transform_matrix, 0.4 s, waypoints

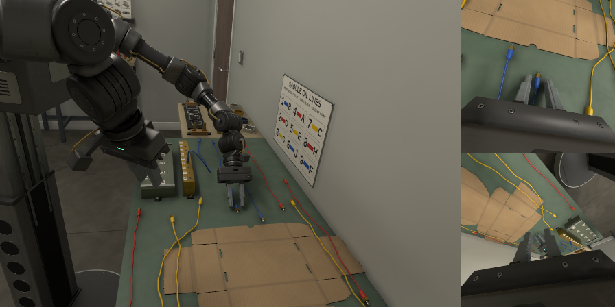R 442 -324 1189, 14 38 -91, -94 34 0, 26. L 618 1 919, 18 -69 -70, -96 -26 1, 27. Base. Camera 610 -804 1496, -3 90 -44, 99 8 9
right matrix: -0.313 -0.939 0.141 0.442 -0.858 0.344 0.383 -0.324 -0.408 -0.002 -0.913 1.189; gripper: 0.026
left matrix: 0.192 -0.964 0.183 0.618 -0.678 -0.265 -0.686 0.001 0.710 0.007 -0.705 0.919; gripper: 0.027
base: 0.000 0.000 0.000

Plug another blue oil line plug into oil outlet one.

right matrix: -0.313 -0.939 0.141 0.442 -0.858 0.343 0.383 -0.324 -0.408 -0.002 -0.913 1.189
left matrix: 0.191 -0.964 0.184 0.618 -0.678 -0.266 -0.685 0.001 0.709 0.006 -0.705 0.915; gripper: 0.000
